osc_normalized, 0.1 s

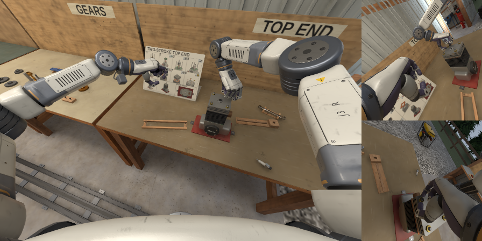R 612 -232 217, 0 0 -100, -85 -53 0, 9, tips 17 29 107, 18 62 109, 6 44 64, -10 41 57, -22 41 52. L 639 84 292, 22 -45 -87, -39 77 -50, 10, tips 18 -29 106, 18 -65 108, 6 -44 74, -10 -40 66, -21 -39 59. Base. Head 0 50. Camera 126 0 633, 64 0 -77, 0 -100 0

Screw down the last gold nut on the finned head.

[0.000, 0.000, 0.000, 0.000, 0.000, 0.000, 0.75, 0.006, 0.020, -0.004, 0.002, -0.010, -0.002, 0.000, 0.000, 0.000, -0.001, -0.003, 0.023, -0.005, -0.003, 0.015, 0.000, 0.000, 0.000, 0.000, 0.000, 0.000, 0.78, 0.000, 0.000, 0.000, 0.000, 0.000, 0.000, 0.000, 0.000, 0.000, 0.000, 0.000, 0.000, 0.000, 0.000, 0.000, 0.000, 0.000, 0.000, 0.000, 0.000]
